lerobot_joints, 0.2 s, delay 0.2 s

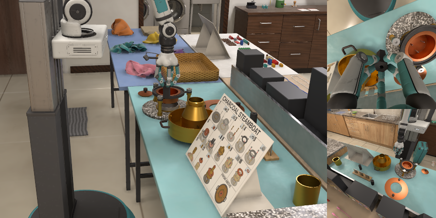R joints -8 32 129 -3 18 -15, 445 50 203, 0 -2 -100, 90 43 0, 27, tips 0 -21 146, 21 -7 146, 13 18 146, -13 17 146, -20 -7 146. Torso joints 860. Base. Camera 325 -1762 847, 5 92 -39, 100 -5 2
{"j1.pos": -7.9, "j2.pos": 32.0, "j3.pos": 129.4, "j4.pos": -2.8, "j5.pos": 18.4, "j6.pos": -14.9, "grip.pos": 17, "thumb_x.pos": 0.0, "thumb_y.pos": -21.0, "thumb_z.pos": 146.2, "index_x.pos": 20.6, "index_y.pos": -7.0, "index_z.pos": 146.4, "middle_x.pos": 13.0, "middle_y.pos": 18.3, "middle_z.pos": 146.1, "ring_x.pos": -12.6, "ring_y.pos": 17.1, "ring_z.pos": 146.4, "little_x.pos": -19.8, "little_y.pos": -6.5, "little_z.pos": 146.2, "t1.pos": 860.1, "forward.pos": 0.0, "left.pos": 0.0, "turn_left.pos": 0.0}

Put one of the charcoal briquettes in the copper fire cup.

{"j1.pos": -22.4, "j2.pos": 36.4, "j3.pos": 122.3, "j4.pos": -0.3, "j5.pos": 21.4, "j6.pos": -1.2, "grip.pos": 8, "thumb_x.pos": 0.0, "thumb_y.pos": -13.2, "thumb_z.pos": 142.7, "index_x.pos": 8.6, "index_y.pos": -0.6, "index_z.pos": 140.0, "middle_x.pos": 6.6, "middle_y.pos": 8.0, "middle_z.pos": 140.7, "ring_x.pos": -4.5, "ring_y.pos": 7.0, "ring_z.pos": 140.2, "little_x.pos": -9.1, "little_y.pos": -3.3, "little_z.pos": 140.9, "t1.pos": 860.1, "forward.pos": -0.1, "left.pos": 0.2, "turn_left.pos": 0.0}
